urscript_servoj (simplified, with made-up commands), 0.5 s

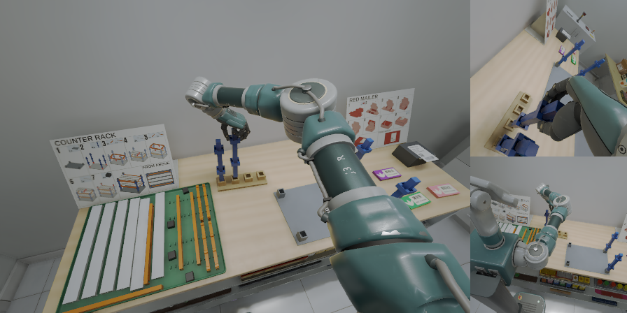R joints 95 15 -110 57 -102 104 -46, 659 -160 1148, 0 0 -100, -8 -100 0, 32, tips 15 22 124, 24 69 126, 5 69 125, -10 42 56, -22 42 51. Torso joints 883. Base. Head -15 46. Camera 134 -23 1606, 67 -18 -72, -25 -97 0
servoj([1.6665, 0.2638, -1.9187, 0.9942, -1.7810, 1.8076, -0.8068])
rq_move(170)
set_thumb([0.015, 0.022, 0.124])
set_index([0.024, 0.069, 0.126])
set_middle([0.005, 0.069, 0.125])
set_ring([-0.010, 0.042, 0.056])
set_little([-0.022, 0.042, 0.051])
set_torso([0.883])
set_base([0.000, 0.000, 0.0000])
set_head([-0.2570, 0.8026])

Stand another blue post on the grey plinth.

servoj([1.7117, 0.3560, -1.9154, 1.1224, -1.7750, 1.8320, -0.7831])
rq_move(209)
set_thumb([0.019, 0.061, 0.109])
set_index([0.021, 0.047, 0.119])
set_middle([0.005, 0.050, 0.117])
set_ring([-0.010, 0.042, 0.057])
set_little([-0.021, 0.041, 0.052])
set_base([0.000, 0.000, 0.0002])
